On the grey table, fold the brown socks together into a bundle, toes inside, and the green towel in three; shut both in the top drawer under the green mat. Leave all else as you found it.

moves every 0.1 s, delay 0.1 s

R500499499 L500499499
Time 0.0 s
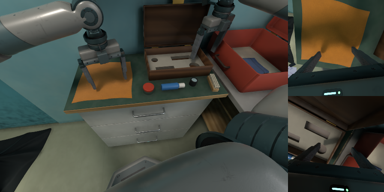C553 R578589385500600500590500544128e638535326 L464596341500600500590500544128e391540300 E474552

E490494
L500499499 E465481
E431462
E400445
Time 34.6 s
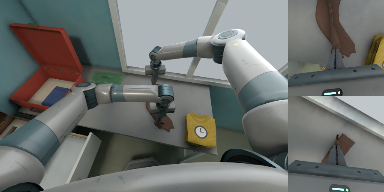C555 R521674394500600500600500508004e580565348 L526673324499600500600501508003e441603319 E492555

R521524500500500500520 L523526501500500499521e524517488
R516515500 L517517501
R512507499500500500531 L513508500501500499532
R510500499 L510500500
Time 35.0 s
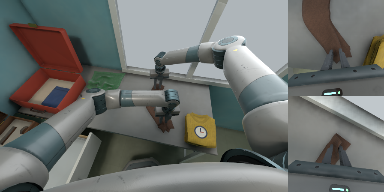C555 R528682395500600500600500508024e583569347 L533682324500600499600500508024e449608316 E492555

R509494500 L509494499
R507486500 L507486499500500500500
R504479500500497500500 L504479498500502500500
R500476501499487501500 L501477495500513501500
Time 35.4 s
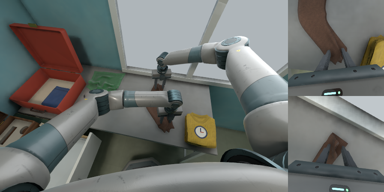C555 R532681395500600500600500508046e586568346 L537680324500600500600500508045e453608316 E492555

R498478503498474502507 L499479490501525502509
R496485504498462503500e497499501 L499486486502537504500
R496492506498455503508e491504502 L499492482502545504510
R495497506497451504500e488508501 L500497482502549505500
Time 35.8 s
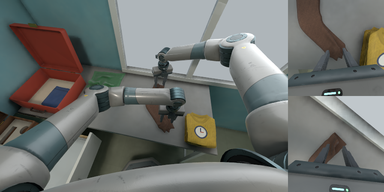C555 R531675396498600498596502529053e588566346 L537675322498600501599502487054e453604318 E492555

R495499506497450504500e486512501 L500499481502550505505
R496499506497452504500e485512501 L499500482502547504500
R496500505498456503500 L499500483502543504500
R497503504499466503500 L499503487501534503500
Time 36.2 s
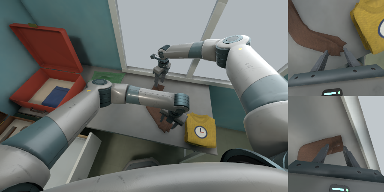C555 R530674398496600493563508577060e583569347 L537674316495600506575508434064e457597321 E492555

R498506502499476502500 L500506490501524502500
R499506501500486501500 L499506495500513501500
hold
L499501498500502500500
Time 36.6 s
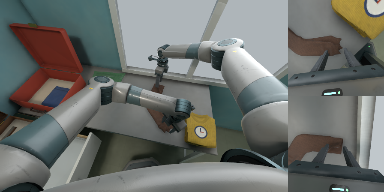C555 R529676400496599490540511591060e581572347 L537676314495599509555510417064e458596322 E492555

hold
R499499498500500500500
L500499499
L500501500
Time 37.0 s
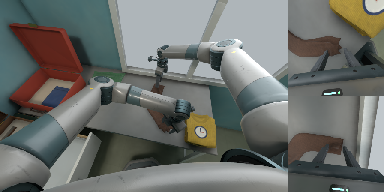C555 R529677400496599490539511591060e581572347 L537676313495599509554510416064e458596322 E492555

L503508501e504501499
R499500499 L505516502
R498506502 L505522501
R498515504 L503524500500500500490
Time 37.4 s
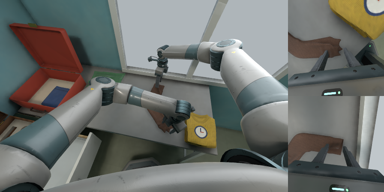C555 R529677400496599490539511591060e581572347 L538679314494599508554510416064e459596321 E492555

R497521504 L500518501
R498523502500500500490 L497511503500500500489
R497517498 L496504505
R498509495501500500481 L495502506501500500490
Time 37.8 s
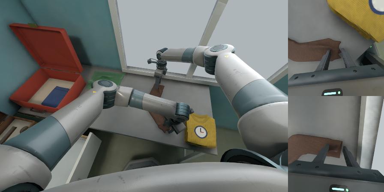C555 R529684401496599490539511591050e576578346 L539685315495600508554510416045e460599320 E492555

R498503494 L494502507
R497501492500500500490 L494501506501500500490
R497501491 L494501507
R496500492500500500490 L494501506500500500490
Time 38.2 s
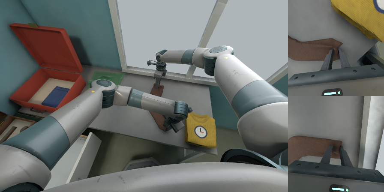C555 R528685400496599490539511591030e577578346 L538685317495600508554510416025e459599320 E492555

R496500492e498498501 L494501506
R497501492500500500490 L495501506500500500492
R497501492500500500490 L495501505500500500492
R498501492500501500494
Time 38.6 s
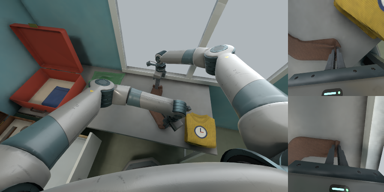C555 R527685398496599490539511591011e578577346 L536685319495600508554510416006e458599321 E492555

R498501493500500500494 L496501502
R498501494 L497501502
hold
hold
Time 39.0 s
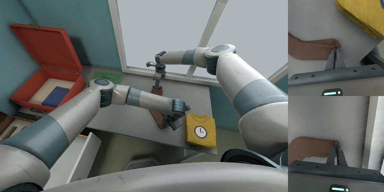C555 R527685396496599490539511591008e578577346 L536685320495600508554510416006e457599321 E492555

hold
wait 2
R499499498499500500500 L497491504503502500500
R499498498498500501500 L495480508505504500500
R499496498496501501500 L493467516508506500500
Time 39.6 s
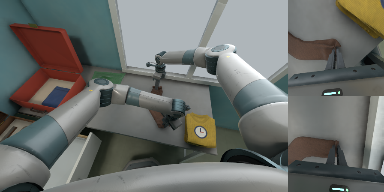C555 R527685396496599489539511591008e578577346 L535683321495599510552511416006e456597322 E492555

R499494498495501502500 L491459523510509501500
R499492498495500502500 L488460534512511502500e491463517
R499492498495500502500 L484464543513513504500
R499493499496500502500 L481474551514514506500
